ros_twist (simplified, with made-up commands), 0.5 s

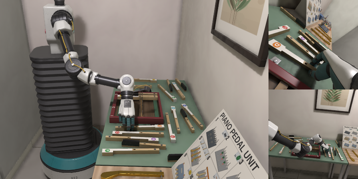R 347 -719 17, -1 -4 -100, -15 -99 4, 9, tips 15 34 125, 24 58 126, 6 59 125, -10 40 65, -21 39 58. Base. Camera 176 -1667 665, 18 89 -42, 98 -19 2

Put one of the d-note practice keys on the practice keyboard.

twist: {linear: {x: -0.001, y: 0.001, z: 0.091}, angular: {x: 0.00, y: 0.00, z: 0.00}}
gripper: {position: 0.000}
thumb: {thumb_x: 0.000, thumb_y: 0.002, thumb_z: -0.001}
index: {index_x: -0.001, index_y: -0.004, index_z: -0.001}
middle: {middle_x: 0.000, middle_y: -0.003, middle_z: -0.001}
ring: {ring_x: 0.000, ring_y: 0.000, ring_z: -0.008}
little: {little_x: -0.001, little_y: 0.002, little_z: -0.007}
cmd_vel: {linear: {x: 0.000, y: 0.000}, angular: {z: 0.000}}
